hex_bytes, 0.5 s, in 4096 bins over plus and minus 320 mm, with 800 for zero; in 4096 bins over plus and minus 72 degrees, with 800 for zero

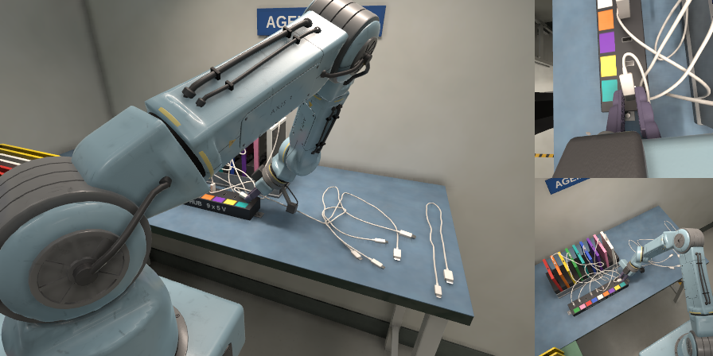R -49 420 714, -65 73 21, 30 -1 95, 15. Camera 1271, 0 45 89, 100 0 0

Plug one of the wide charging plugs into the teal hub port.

8027F88027B1801854FFF
